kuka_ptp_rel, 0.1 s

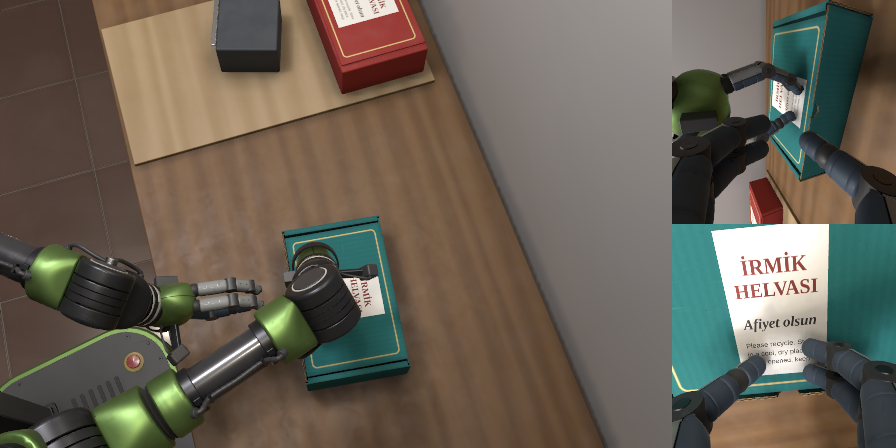R joints -7 11 80 37 -75 110, 550 -102 90, 0 -1 -100, -31 -95 1, 29, tips 0 -24 145, 12 23 147, -12 23 147. L joints -50 -10 102 -14 -72 35, 448 -73 147, 86 -26 -43, -41 14 -90, 23, tips 0 21 146, 12 -19 147, -12 -20 147. Torso joints 818. Base. Camera 433 -381 1208, 16 31 -94, 89 -46 0

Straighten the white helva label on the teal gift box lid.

R: PTP_REL {A1 0.09, A2 -0.31, A3 2.11, A4 -0.25, A5 -1.49, A6 1.01}
R: GRIP(30.3)
L: PTP_REL {A1 -0.05, A2 -0.05, A3 0.06, A4 -0.03, A5 -0.01, A6 0.05}
L: GRIP(23.1)
